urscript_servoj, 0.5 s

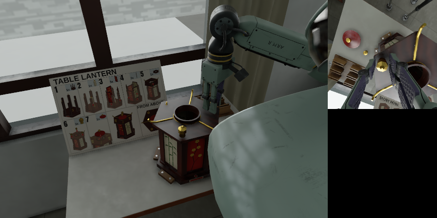R joints 70 107 -55 120 -55 109 -147, 552 -23 238, 0 0 -100, -48 88 0, 31. Torso joints 603. Base. Camera 62 263 653, 76 -19 -62, -28 -96 -4
servoj([1.2133, 1.8751, -0.9602, 2.1008, -0.9667, 1.8952, -2.5578])
rq_move(190)
set_torso([0.603])
set_base([0.000, 0.000, 0.0000])

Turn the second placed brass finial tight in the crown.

servoj([1.3138, 2.0251, -1.0233, 2.0992, -0.8941, 1.7587, -1.9621])
rq_move(255)
set_base([0.000, 0.000, -0.0002])
